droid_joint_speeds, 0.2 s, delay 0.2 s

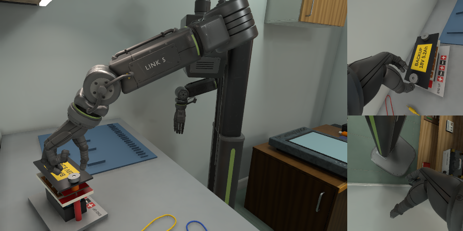R joints -58 10 -3 132 3 -72 -75, 86 -249 804, -5 -60 -80, 10 79 -60, 81, tips 13 -10 103, 18 89 104, 3 90 105, -11 90 102, -24 88 86. L joints 37 98 -63 88 102 -33 -10, 410 586 1014, -9 1 -100, -99 -5 9, 38, tips 13 -14 104, 20 -64 105, 5 -64 105, -8 -34 56, -18 -33 50. Torso joints 840. Base. Camera 220 1046 1285, -6 -95 -31, -100 5 3

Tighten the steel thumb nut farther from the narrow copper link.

[0.00, 0.01, 0.01, 0.00, 0.02, 0.01, 0.00, 0.00, 0.000, 0.000, 0.000, 0.000, 0.000, 0.000, 0.000, 0.000, 0.000, 0.000, 0.000, 0.000, 0.000, 0.000, 0.000, 0.00, 0.01, 0.00, 0.03, -0.03, 0.00, 0.03, 0.53, 0.000, 0.000, 0.000, 0.000, 0.000, 0.000, 0.000, 0.000, 0.000, 0.000, 0.000, 0.000, 0.000, 0.000, 0.000, 0.000, -0.010, -0.010, -0.17]
